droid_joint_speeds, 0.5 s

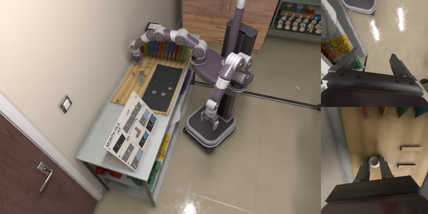R joints 58 58 18 53 -9 50 -92, 321 -654 26, -9 -8 -99, -63 77 0, 31. L joints 7 18 24 108 0 30 -7, 403 228 114, 0 0 -100, 0 100 0, 94. Torso joints 685. Base. Camera 1134 680 1482, -35 -47 -81, -74 67 -6

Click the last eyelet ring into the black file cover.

[-0.15, -0.64, 0.28, 0.61, -0.04, -0.23, 0.21, 1.00, 0.00, 0.00, 0.00, 0.00, 0.00, 0.00, 0.00, 0.00, 0.000, 0.000, 0.000, 0.000]
